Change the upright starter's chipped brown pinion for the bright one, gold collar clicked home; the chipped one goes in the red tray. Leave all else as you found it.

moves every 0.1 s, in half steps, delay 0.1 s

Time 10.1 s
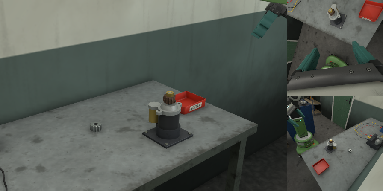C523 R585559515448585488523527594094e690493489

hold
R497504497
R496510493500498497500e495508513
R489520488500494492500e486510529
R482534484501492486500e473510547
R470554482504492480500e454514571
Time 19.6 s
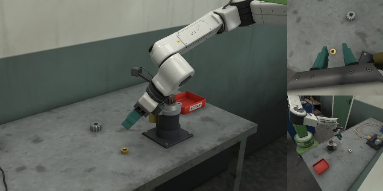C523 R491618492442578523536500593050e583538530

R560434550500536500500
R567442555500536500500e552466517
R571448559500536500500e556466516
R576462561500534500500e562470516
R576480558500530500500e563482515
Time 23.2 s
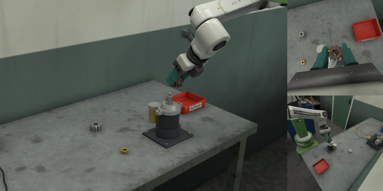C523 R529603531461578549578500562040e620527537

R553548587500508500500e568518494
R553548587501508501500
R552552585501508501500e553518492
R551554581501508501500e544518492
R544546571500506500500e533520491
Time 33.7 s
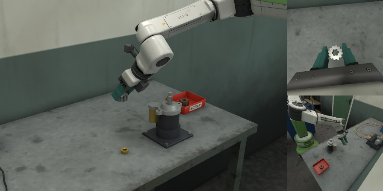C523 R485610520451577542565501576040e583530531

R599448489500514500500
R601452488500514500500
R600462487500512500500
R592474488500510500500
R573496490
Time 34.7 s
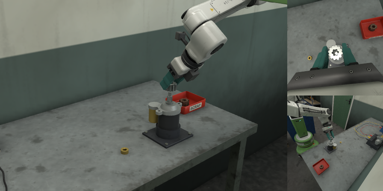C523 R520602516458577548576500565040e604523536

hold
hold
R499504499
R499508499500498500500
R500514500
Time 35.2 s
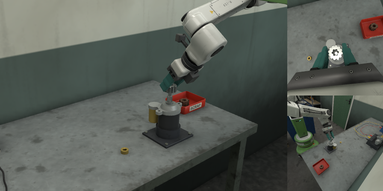C523 R520603516458577548575500566040e603524536

R501518499
R501518499
R500512500
R500504500
hold
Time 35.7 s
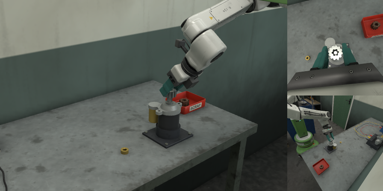C523 R520607516458577548575500566040e603527536

hold
R500506500
R500514500
R500518500
R501518499
R500516500
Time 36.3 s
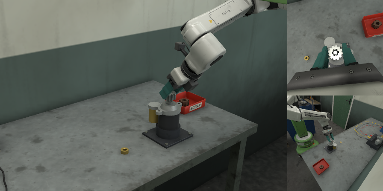C523 R520610516458577548575500566040e603530536

R500512500
hold
hold
R500504500500500500514
hold
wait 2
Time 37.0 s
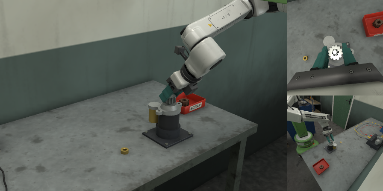C523 R520612516458577548575500566040e603531536

hold
hold
R501498499
hold
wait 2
R500490500
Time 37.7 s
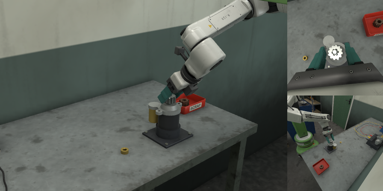C523 R520612516458577548575500566054e603531536

R500476500
R500454500500498500500e504462502
R497438497500496500504e506450500
R486440485500490500500e497454497
R474456469499484499500e485466495
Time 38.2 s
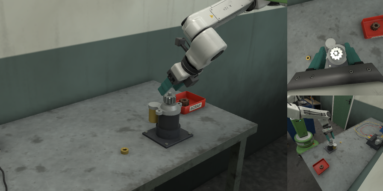C523 R520602516456577547574500568054e604522536

R457486450499476499500e463490493
R444514437500472500500e445512491
R440542433500466500500e441530489
R444554437499464499500
R450564443499462499500
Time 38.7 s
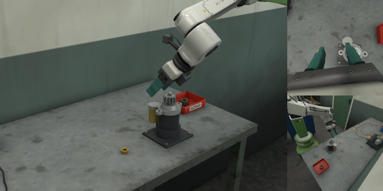C523 R508602503448577536557500582058e593523534

R454570445500462500500
R458578446500462500500e459542486
R464582452499464499500e462544483
R473578465499470499500e472544485
R482568478499478501500e481536488
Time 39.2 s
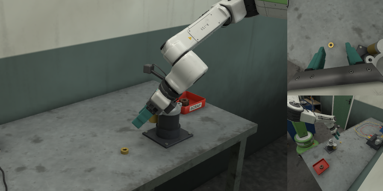C523 R495624487440578515524500597058e581537529

R491550487499486501500
R497530494500492500500
R501514499
hold
hold
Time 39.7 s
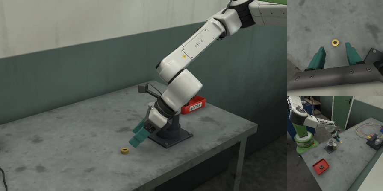C523 R494634485438578509514500599058e579542528

R500498500
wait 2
R492502500500500500475
R480508502
R463516504
R454522507
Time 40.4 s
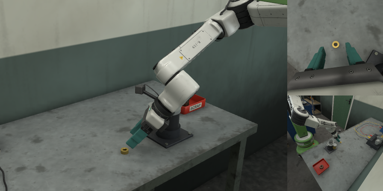C523 R489636485438578509514500599058e576543527

R462530506
R479534503e481520485
R491532503
R497522500
R501512499
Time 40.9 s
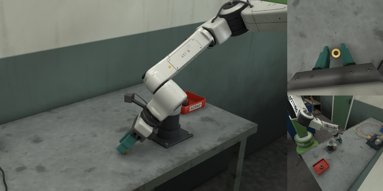C523 R484644486438578509514500599033e572548523

R501504499
hold
R500498500500500500467
R500498500
hold
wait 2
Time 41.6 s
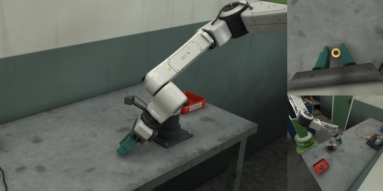C523 R484644486438578509514500599033e572548523

hold
hold
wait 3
R500490500
R501476501
R505456506500504500500
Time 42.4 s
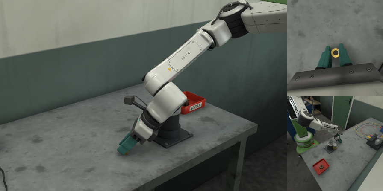C523 R484643486438578509514500599024e572547524

R512440510500510500500e511458515
R523422519500518500500e521450519
R537412531500524500500e536448524
R548412540500528500500e547448527
R555416544500530500500e551448526
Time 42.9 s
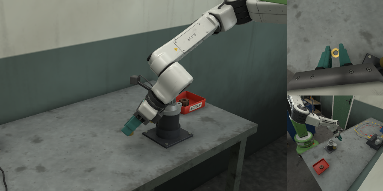C523 R490624492440578518529500596024e580534529

R559422549500532500500e552448523
R563424553500532500500
R567430555500532500500
R572436556500530500500e563452512
R569448553500526500500e563454509
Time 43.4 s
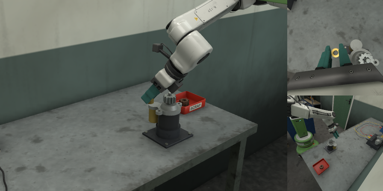C523 R507604505447578534555501584024e596521535

R562464549500520500500
R547490538501514499500
R532512525501510499500
R517522512500506500500
R507522504
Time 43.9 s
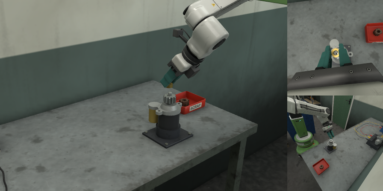C523 R520600515453578541567500575024e607519536

R500514500
hold
hold
hold
R500504500
R500508500
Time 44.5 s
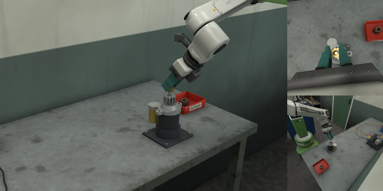C523 R520603516453578542567500574024e607520536

R500512500
R500514500
R501514499
R500512500e494502500
R500506500
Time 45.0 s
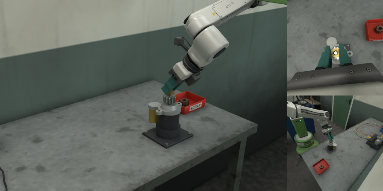C523 R520606516453578542567500574024e606523536

hold
hold
R500500500500500500510
R500500500500500500506
hold
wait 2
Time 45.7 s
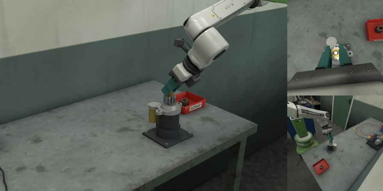C523 R520607516453578542567500574026e606523536

hold
hold
R500494500
R500488500
R500484500
R499484499
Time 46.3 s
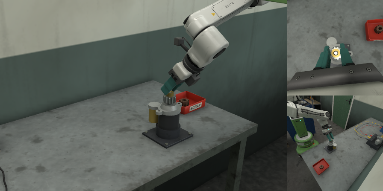C523 R520605516453578542567500574030e606521536

hold
R501496499
hold
R500498500500500500486
hold
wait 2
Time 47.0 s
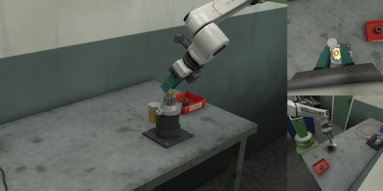C523 R520603516453578542567500574030e606520536

hold
hold
R500504500
R499514501
R499520501
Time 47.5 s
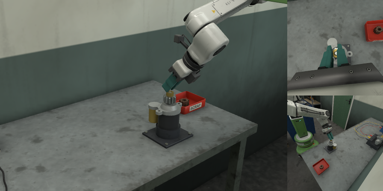C523 R520604516453578542567500574016e606521536

R497524503
R497528503
hold
hold
R500518503
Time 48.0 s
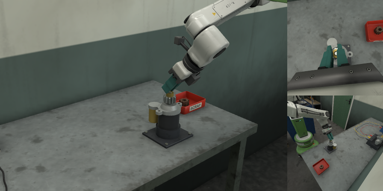C523 R520605516453577542567500574016e606522536

R501510501497500497511
R500500500
R501494499499500499515
R501492499
hold
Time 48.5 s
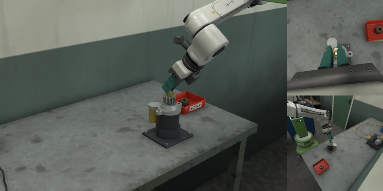C523 R520604516453578542567500575020e607521536

hold
hold
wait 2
R500506500e497496500
R500510500
R500512500
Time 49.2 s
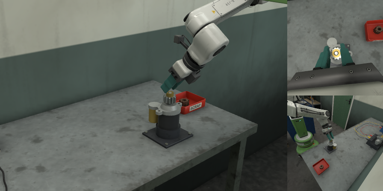C523 R520605516453578541567500575031e606521536

R500512500
R500508500
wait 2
R501500499500500500469
hold
R500500500
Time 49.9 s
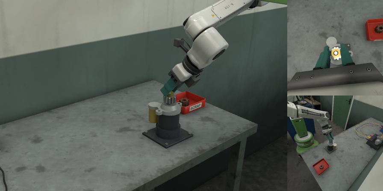C523 R520607516453578541567500575031e606523536

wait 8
R499500499
hold
hold
R499496499
R500494500
R500492500
hold
hold
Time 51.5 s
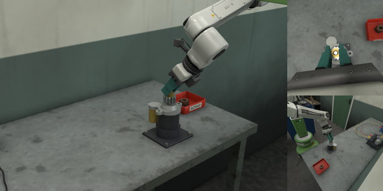C523 R520607516454579541567500575024e606523536

R499492499501500501511
hold
hold
hold
hold
hold
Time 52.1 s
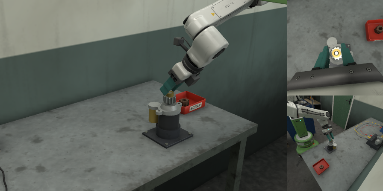C523 R520606516453578542567500575035e606522536

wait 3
R500490500500500500540
R500478500500500500540
R503460497500500500540
R509444492499500499540e510452496
R519430482500500500540e516442493
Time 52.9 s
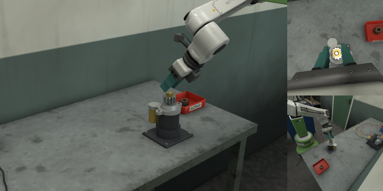C523 R520600515453578542567500575041e607516536

R531426474500500500540e522440491
R535434470500500500540
R532444470
R525462480
R515476486
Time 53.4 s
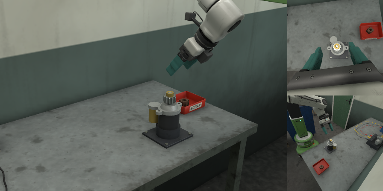C523 R528583508453578542567500575075e613504534

hold
R501498499
hold
hold
hold
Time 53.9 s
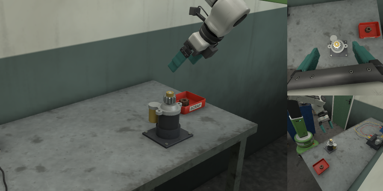C523 R529581507453578542567500575094e614503534

hold
hold
hold
hold
hold
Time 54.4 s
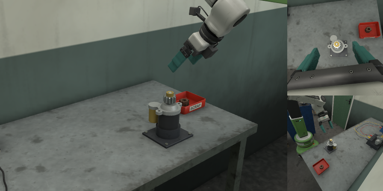C523 R529581507453578542567500575094e614503534

hold
hold
hold
hold
hold
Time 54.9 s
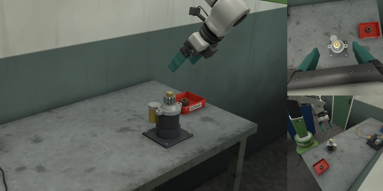C523 R529581507453578542567500575094e614503534

done
